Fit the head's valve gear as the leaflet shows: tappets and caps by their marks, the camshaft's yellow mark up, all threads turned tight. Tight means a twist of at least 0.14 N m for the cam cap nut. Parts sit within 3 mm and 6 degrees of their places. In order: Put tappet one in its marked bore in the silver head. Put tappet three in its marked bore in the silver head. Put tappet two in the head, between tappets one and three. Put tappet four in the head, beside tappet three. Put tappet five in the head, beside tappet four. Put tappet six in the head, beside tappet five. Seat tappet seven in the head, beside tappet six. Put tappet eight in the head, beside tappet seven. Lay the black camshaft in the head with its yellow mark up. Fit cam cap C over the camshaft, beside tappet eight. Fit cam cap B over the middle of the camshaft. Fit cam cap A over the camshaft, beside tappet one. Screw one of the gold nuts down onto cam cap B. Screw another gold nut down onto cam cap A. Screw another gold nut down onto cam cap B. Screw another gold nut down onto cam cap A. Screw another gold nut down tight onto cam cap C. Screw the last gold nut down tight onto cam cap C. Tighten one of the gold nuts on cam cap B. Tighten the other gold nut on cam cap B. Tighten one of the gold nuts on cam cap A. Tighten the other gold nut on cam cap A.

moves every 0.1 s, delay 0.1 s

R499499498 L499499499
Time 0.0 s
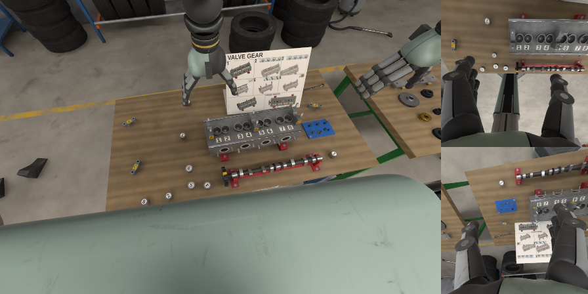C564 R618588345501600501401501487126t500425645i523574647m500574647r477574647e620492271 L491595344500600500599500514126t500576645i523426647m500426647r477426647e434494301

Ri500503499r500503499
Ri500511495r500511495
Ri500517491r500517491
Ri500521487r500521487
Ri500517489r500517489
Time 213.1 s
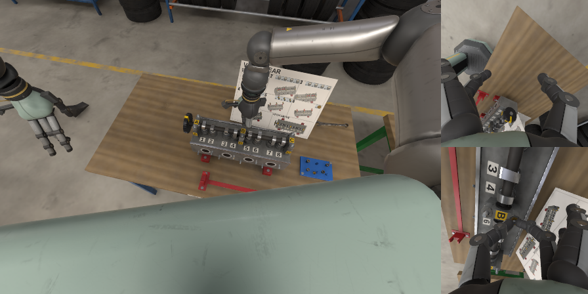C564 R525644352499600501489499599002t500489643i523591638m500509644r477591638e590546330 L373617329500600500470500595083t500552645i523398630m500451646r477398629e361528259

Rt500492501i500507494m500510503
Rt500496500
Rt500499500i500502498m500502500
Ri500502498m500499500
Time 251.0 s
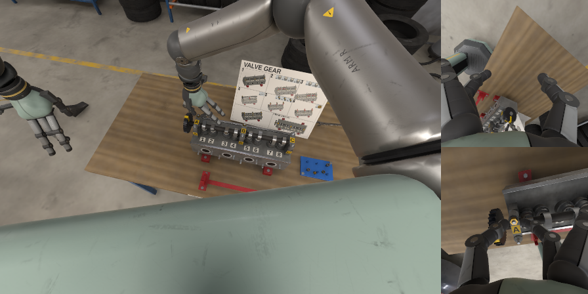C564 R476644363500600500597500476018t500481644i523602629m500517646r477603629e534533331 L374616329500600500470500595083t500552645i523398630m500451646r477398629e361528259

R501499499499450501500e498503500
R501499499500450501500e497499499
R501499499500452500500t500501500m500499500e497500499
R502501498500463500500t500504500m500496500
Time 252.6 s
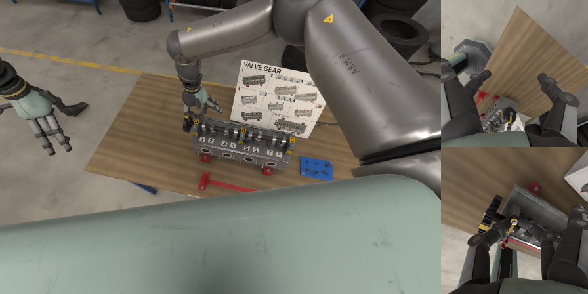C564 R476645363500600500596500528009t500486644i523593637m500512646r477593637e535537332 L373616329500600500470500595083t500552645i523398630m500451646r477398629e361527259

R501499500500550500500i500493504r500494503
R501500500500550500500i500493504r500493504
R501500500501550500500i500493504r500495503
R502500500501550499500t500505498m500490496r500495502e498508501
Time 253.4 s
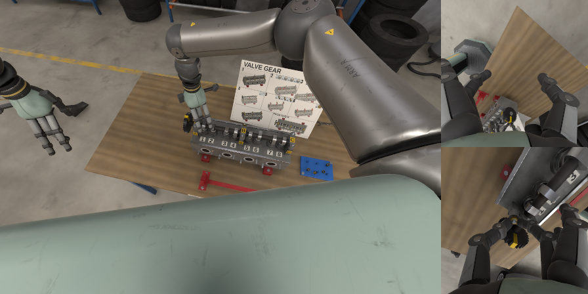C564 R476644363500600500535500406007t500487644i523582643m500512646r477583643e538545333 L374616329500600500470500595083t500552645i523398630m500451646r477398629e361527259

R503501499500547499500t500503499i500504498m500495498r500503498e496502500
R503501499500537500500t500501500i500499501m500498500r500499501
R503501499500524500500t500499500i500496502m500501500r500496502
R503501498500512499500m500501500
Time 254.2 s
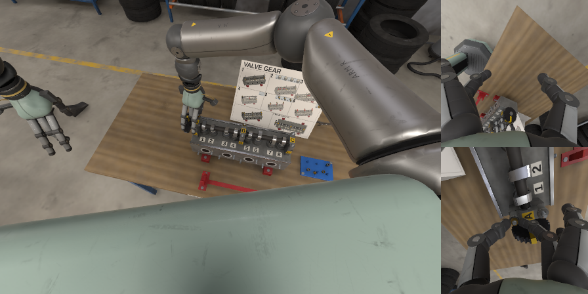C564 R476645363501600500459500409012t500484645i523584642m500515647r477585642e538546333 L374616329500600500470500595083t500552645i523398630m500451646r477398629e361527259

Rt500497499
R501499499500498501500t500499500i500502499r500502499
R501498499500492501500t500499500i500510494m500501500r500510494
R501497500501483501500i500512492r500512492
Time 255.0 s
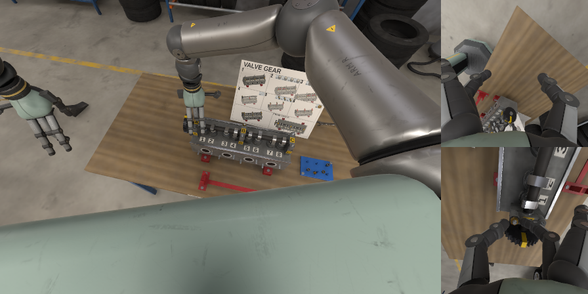C564 R476644363500600500512500401018t500481645i523600632m500517647r477600631e538543333 L373616329500600500470500595083t500552645i523398630m500451646r477398629e361527259

R502499498500450500500i500502498r500503497
R502499498500450501500
R502499499500450501500i500504496
R502500499500450500500i500504496
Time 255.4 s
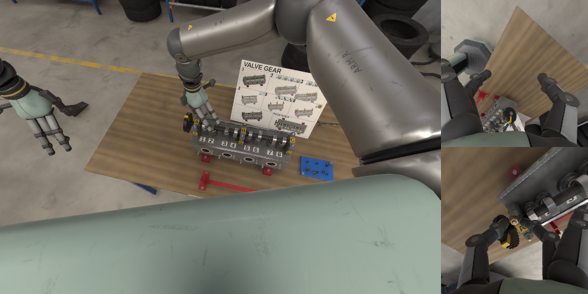C564 R476644363499600500577500436019t500481645i523600632m500517647r477600632e536537332 L374616329500600500470500595083t500552645i523398630m500451646r477398629e361527259

R501499499500450500500i500503497
R501499499500452500500t500503500m500498500r500503497e497500499
R501500499500463501500t500506500m500495500
R502502499500476501500e499506501
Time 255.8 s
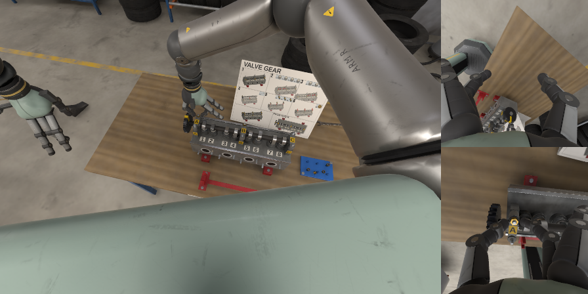C564 R476644363499600500600501508015t500482645i523599632m500516647r477599632e534533331 L374616329500600500470500595083t500552645i523398630m500451646r477398629e361527259

R502501499500488500500t500506500i500503497m500495500
Rt500502499m500497499r500503497
Rt500506497i500501499m500491496r500501499
R502500499500502500500t500510495i500498502m500485493r500498502
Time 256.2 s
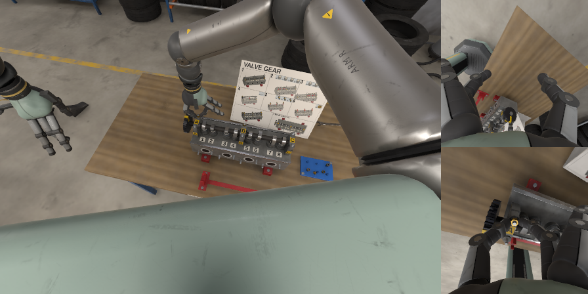C564 R476645363499600500598501518011t500485646i523599632m500514647r477599632e534534331 L374616329500600500470500595083t500552645i523398630m500451646r477398629e361527259

R501500499500508500500i500495504m500485493r500495504e500508501
R501499499500517500500t500511496i500494505m500485494r500494505
R501499499500532500500i500494504r500494504
R501499499501544500500i500495503r500495503
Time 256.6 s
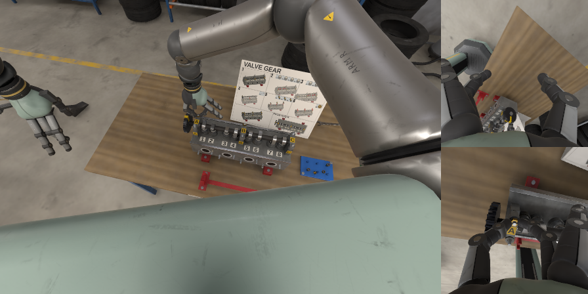C564 R476645363499600500600501500008t500486644i523594637m500512646r477594637e535536331 L374616329500600500470500595083t500552645i523398630m500451646r477398629e361527259

R501499499501550500500i500497502r500497502
R501499499500551500500
R501499499500551500500e502513502
R501499499500550500500
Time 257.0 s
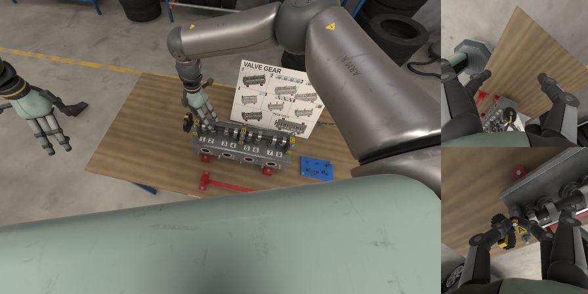C564 R476645363499600500573500432008t500487645i523586642m500513646r477586642e537542333 L374616329500600500470500595083t500552645i523398630m500451646r477398629e361527259

R501499498500551500500e500511501
R501499499500551500500e498507500
R501499499500551500500e497502500
R501499498500549500500t500507497i500502499m500488495r500502499e497501500
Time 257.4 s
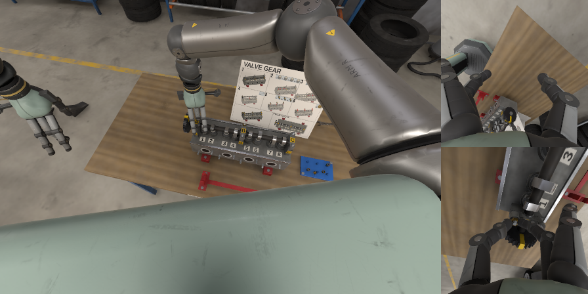C564 R476644363499600500496500400008t500487645i523587642m500513646r477587642e539545333 L373616329500600500470500595083t500552645i523398630m500451646r477398629e361527259

R501499498500538500500t500502499i500501500m500496498r500501500
R501500499500524500500t500499500m500501500e496502500
R501500499500511500500i500499500r500499500
R501499498500504500500t500499500m500501500
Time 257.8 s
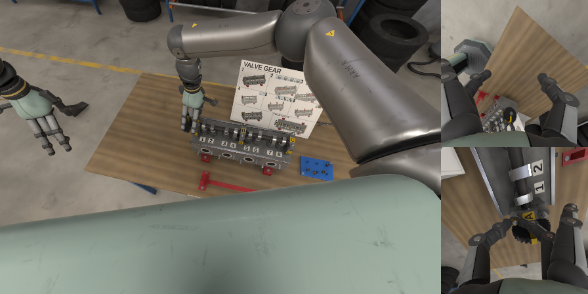C564 R476645363500600500458500409010t500486645i523587642m500514647r477586642e539546333 L373616329500600500470500595083t500552645i523398630m500451646r477398629e361527259

Rt500499500
Rt500497500i500504498m500503500r500504498
Rt500496500
hold
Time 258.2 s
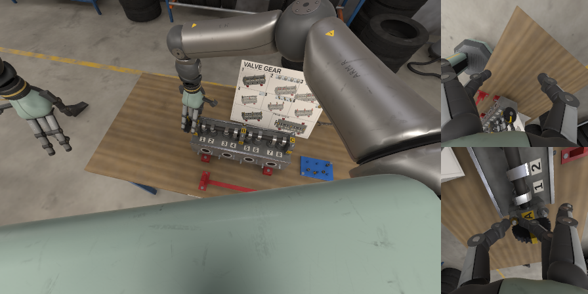C564 R476645363500600500456500410015t500483645i523584643m500516647r477584643e539546333 L373616329500600500470500595083t500552645i523398630m500451646r477398629e361527259

R502499499500498500500i500506496r500506496
R502497500500492500500i500506496r500506496
R501496500500483500500i500511492r500511492
R501497499500468500500i500509493r500509493
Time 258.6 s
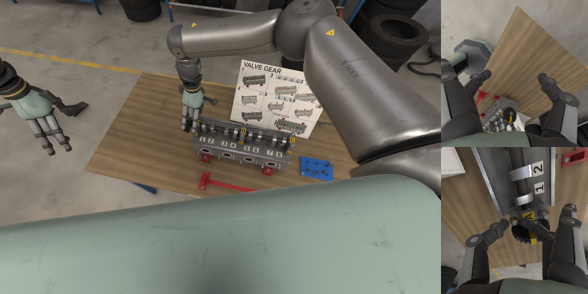C564 R476644363500600500464500407018t500481645i523587641m500517647r477587641e538545333 L373616329500600500470500595083t500552645i523398630m500451646r477398629e361527259

R502499499500455500500i500513490r500513490e494485498
R502499499500450500500i500511491r500511491
R502499498500449500500
R501499498499448501500i500506494r500507494
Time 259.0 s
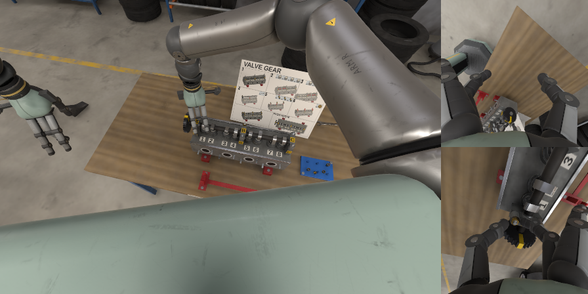C564 R476644363500600500539500408019t500481645i523598633m500517647r477598633e536538332 L373616329500600500470500595083t500552645i523398630m500451646r477398629e361527259

R502499499499448501500i500504496r500504496
R502499499500448500500r500504496
R501499499500449500500e493493497
R501499499500448501500e496500499
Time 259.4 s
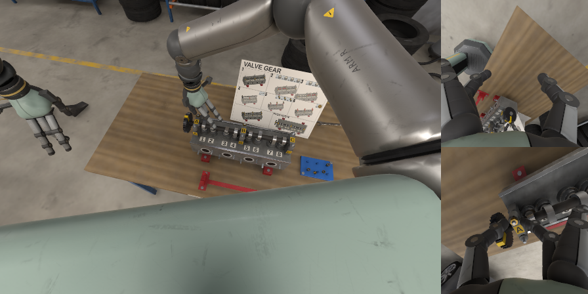C564 R476644363500600500588500453019t500481645i523598633m500517647r477601630e534533331 L374616329500600500470500595083t500552645i523398630m500451646r477398629e361527259

R502500499500448501500e498503500
R502499499500448500500i500504496e499503500
R501498499500448500500e496501499
R501500499500448501500e498503500
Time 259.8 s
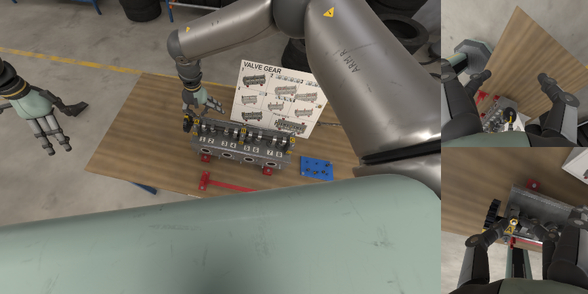C564 R476644363500600500596500529019t500481645i523598634m500517647r477602629e534533330 L374616329500600500470500595083t500552645i523398630m500451646r477398629e361527259

R501500499500451501500t500502500i500505495m500498500
R502501499500461500500t500505500m500495500
R502501499500475500500
R501500499500488500500t500505500m500495500
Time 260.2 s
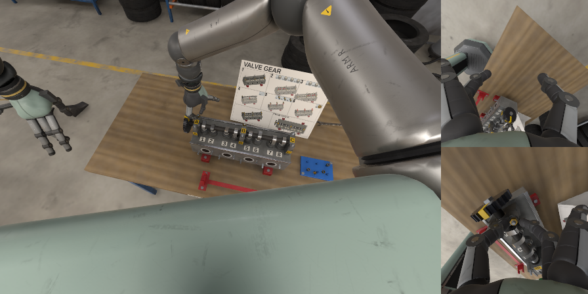C564 R476644363500600500559500581014t500483645i523598633m500515647r477602629e532532330 L373616329500600500470500595083t500552645i523398630m500451646r477398629e361527259

R502500499t500502499m500497498r500500501
Rt500505497i500502498m500491496r500497503
R502500499500502501500t500509496i500499501m500486493r500494505
R501499499500508500500t500510496i500496503m500486494r500494505
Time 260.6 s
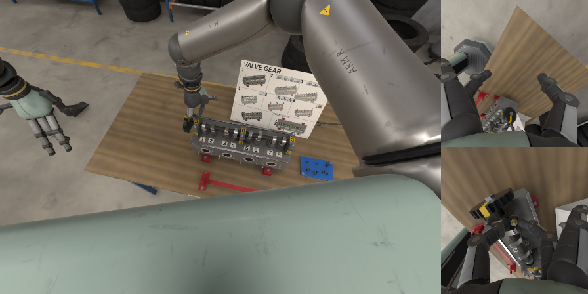C564 R476645363500600500554500584010t500484645i523597634m500512646r477601630e532531330 L374616329500600500470500595083t500552645i523398630m500451646r477398629e361527259

R501499499500517500500i500495504m500486494r500494505
R501499499500532500500t500510496i500495504m500487495r500494505
R501499499501545500500i500495504r500493505
R501499499501550500500r500493505
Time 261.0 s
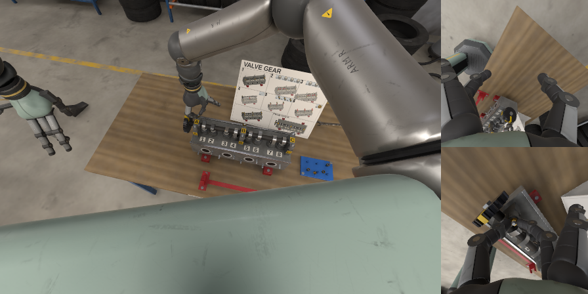C564 R476645363500600500580500560007t500486644i523592638m500511645r477594636e533533331 L374616329500600500470500595083t500552645i523398630m500451646r477398629e361527259

R501500499500552500500r500493504
R501500499500552500500t500507498m500489496r500493504
R500501498500551500500t500501500i500502498m500496499r500496502
R500502499500551500500t500502500i500505497
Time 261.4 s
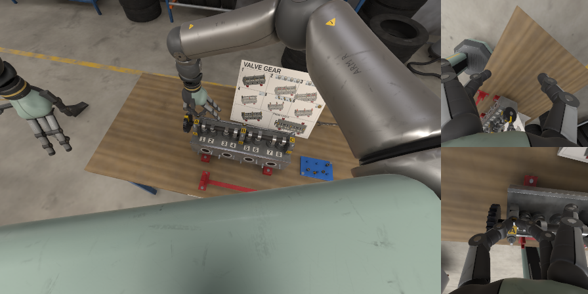C564 R476644363500600500599500486002t500489643i523588641m500509645r477586641e536539332 L373616329500600500470500595083t500552645i523398630m500451646r477398629e361527259

R500502499500551500500t500503499m500495498
R500502498500552500500t500502500i500507495m500496499r500502498e499512500
R500502498500552500500r500504498e498506501
R500502499500551500500i500505496r500504497e496502499
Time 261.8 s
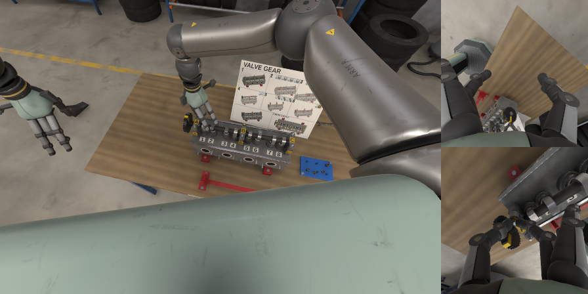C564 R476644363500600500561500420003t500489643i523590639m500509645r477586641e538545333 L373616329500600500470500595083t500552645i523398630m500451646r477398629e361528259

R500502499500551500500i500505496r500504498e496502499
R500502499500552500500m500495498e497504500
R501502499500549500500i500504497m500496499e497501499
R501502499500538500500t500501500i500501499m500499500r500499501
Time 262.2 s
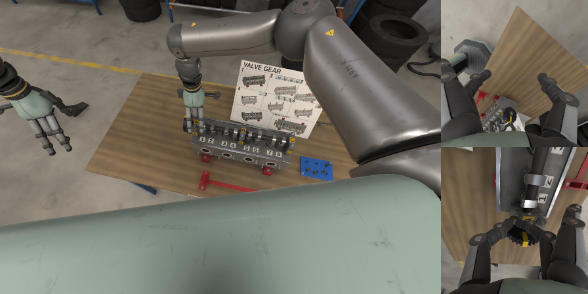C564 R476644363500600500488500401002t500489644i523591638m500509644r477590638e538545333 L373616329500600500470500595083t500552645i523398630m500451646r477398629e361527260

R501502499500524500500t500499500i500499500m500501501r500498501
R501502499500512500500
Rt500499500i500502499m500502501
Rt500498500
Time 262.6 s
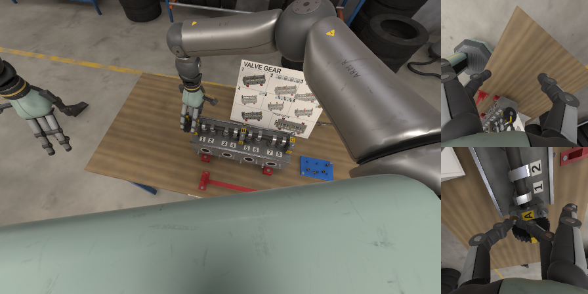C564 R476644363500600500457499410004t500488644i523587641m500509645r477588640e538546333 L373616329500600500470500595083t500552645i523398630m500451646r477398629e361527259

Rt500496500m500505501
Rt500495500m500506501
Rm500506501
Rt500498500m500504500
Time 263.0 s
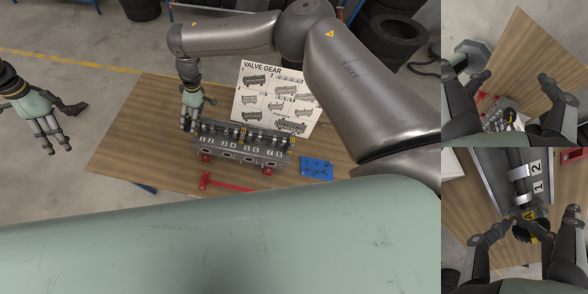C564 R476644363500600499458499409012t500484644i523590640m500514645r477588640e538546333 L373616329500600500470500595083t500552645i523398630m500451646r477398629e361527259

Ri500502498m500501500r500501499
R502498499501496500500t500499500i500507495r500507495
R502496499501488500500t500498501i500506496m500501501r500510493
R501496499500475500500i500511491r500510493
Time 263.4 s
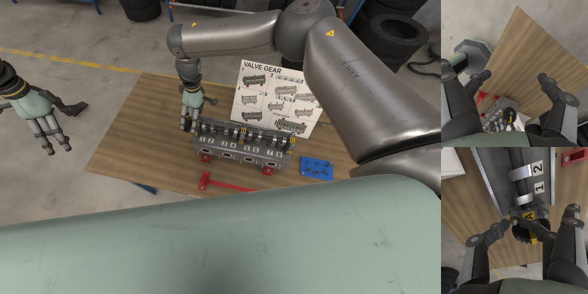C564 R476644363500600500462500408015t500483644i523591639m500516645r477592637e538546333 L374616329500600500470500595083t500552645i523398630m500451646r477398629e361527259

R501498499500459500500r500507494
R501499499500449500500i500507494r500505496e494485498
R502499499500447500500
R502499498500447500500
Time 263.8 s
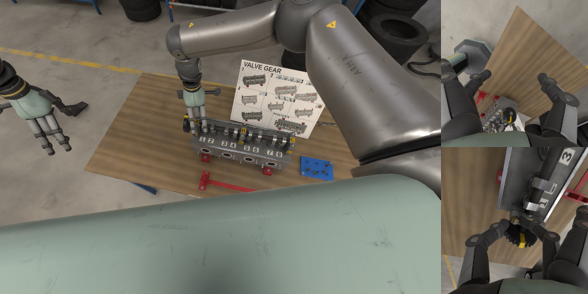C564 R476643363500600500524500403018t500481645i523601631m500517646r477601630e537541332 L373616329500600500470500595083t500552645i523398630m500451646r477398629e361527259

R501499498500446501500i500501499r500501499
R502499499500446500500
R502500499500446500500
R501500499500454500500t500503500m500497500e493494497
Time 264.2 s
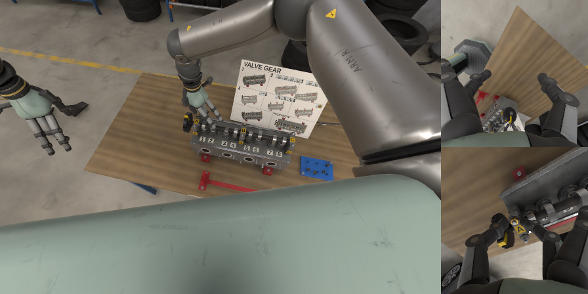C564 R476643363500600501587500450018t500481645i523602629m500517646r477602629e535534331 L373616329500600500470500595083t500552645i523398630m500451646r477398629e361527259

R501501499500468500500t500505500m500496500
R502502499500482500500m500496500e497504500
Rt500505500m500495500
Rt500501500m500499500
